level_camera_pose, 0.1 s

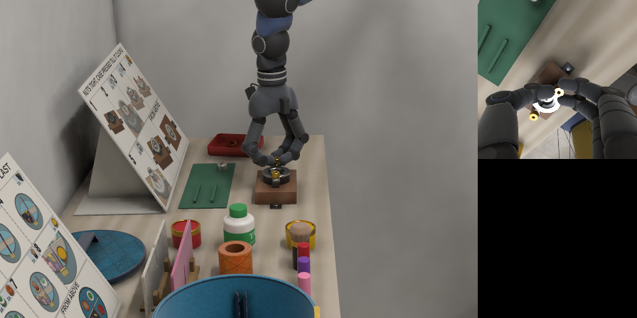R 49 605 1558, 1 100 0, 84 0 55, 3, tips 0 -15 158, 15 10 159, -15 11 160. Base. Camera 1459, -2 36 93, 100 5 0
R512651640501600500584500555003t500500500i500500500m500500500 B500500500

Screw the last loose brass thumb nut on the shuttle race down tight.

R512651640501600500599499516000t500505497i500497498m500495498
